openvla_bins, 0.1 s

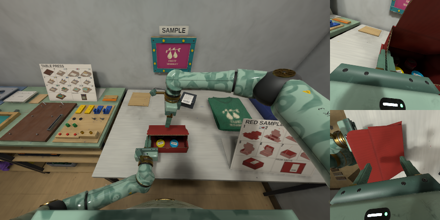R 11 44 561, -14 75 64, -1 -65 76, 80. L -92 163 625, -2 -62 78, 100 -2 0, 2. Base. Head 0 47. Camera 1474, 0 -69 -73

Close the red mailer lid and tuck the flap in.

133 139 128 123 129 129 205 128 128 128 128 128 128 1 128 128 128 128 128
